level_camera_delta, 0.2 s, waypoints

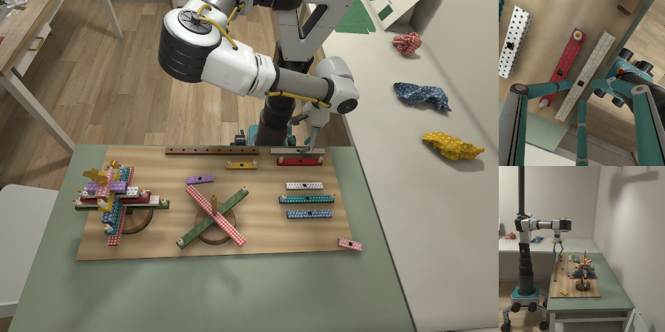R 244 685 506, 0 100 0, -5 0 100, 35, tips 0 -24 200, 20 12 199, -21 12 199. Base. Camera 740, 8 85 51, 100 -9 0

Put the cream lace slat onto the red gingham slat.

R500502500500500500501t500500500i500500500m500500500 B500500500
